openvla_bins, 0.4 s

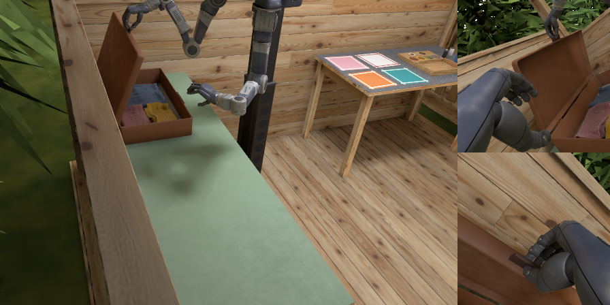R -504 -635 1990, -45 81 39, -81 -17 -56, 3, tips 16 38 124, 21 56 125, 4 56 125, -12 58 121, -27 51 108. L -149 -254 1800, -70 24 67, 47 86 19, 55, tips 15 -12 124, 21 -82 125, 4 -82 125, -12 -82 121, -27 -81 111. Base. Camera 1165, 9 -81 -58

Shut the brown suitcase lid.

153 133 145 123 123 136 0 128 129 128 128 128 128 128 128 128 128 128 128 128 129 128 128 128 128 128 128 128 148 128 128 128 128 128 128 128 128 128 128 128 128 128 128 128 128 128 128
